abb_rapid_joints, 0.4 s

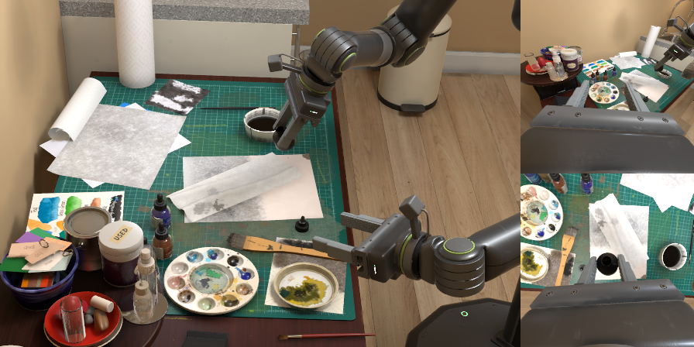R joints -1 26 116 7 -101 -141, 417 -410 181, 24 -32 -92, -57 -81 13, 38. L joints 41 -6 49 75 -69 92, 633 -92 258, 13 -96 -23, -99 -13 -1, 65. Torso joints 845. Camera 1443 524 1118, -58 -56 -60, -71 70 4
T_ROB_R: MoveAbsJ [-1.3,26.2,116.4,6.9,-100.8,-140.9], vmax, fine, tool0;
T_ROB_R: g_MoveTo 38.1;
T_ROB_L: MoveAbsJ [40.6,-5.9,48.7,75.4,-69.3,92.0], vmax, fine, tool0;
T_ROB_L: g_MoveTo 65.4;
Set_torso [844.8];

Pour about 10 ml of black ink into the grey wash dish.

T_ROB_R: MoveAbsJ [-10.7,37.2,112.2,12.4,-97.0,-133.6], vmax, fine, tool0;
T_ROB_R: g_MoveTo 28.3;
T_ROB_L: MoveAbsJ [40.6,-5.8,48.6,75.5,-69.3,91.9], vmax, fine, tool0;
